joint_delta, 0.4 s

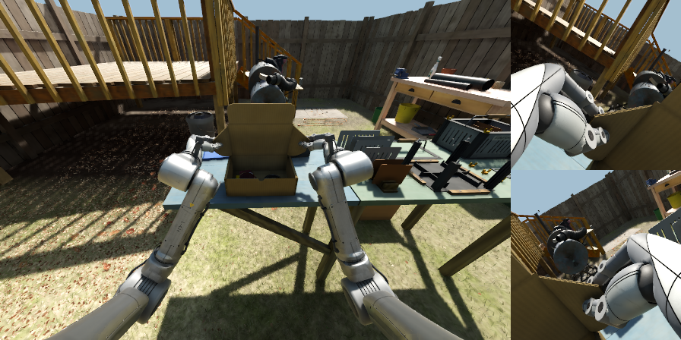R joints 32 12 -8 122 0 -71 87, 714 -180 172, 68 64 -35, 72 -67 17, 0, tips 17 41 134, 25 55 135, 7 56 135, -11 57 131. L joints 33 13 -18 121 -11 -74 98, 705 139 171, 72 -60 -34, -68 -72 -17, 0, tips 17 -41 134, 25 -56 136, 7 -57 135, -11 -56 132. Torso joints 543. Base. Head 0 36. Camera 142 0 458, 81 0 -58, 0 -100 0

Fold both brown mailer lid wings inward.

R511495417498358429632500t500507498i499496499m500498499r500496499 L525493421485379403618500t499492497i499504498m500502499r500504498 B500500500 E500500
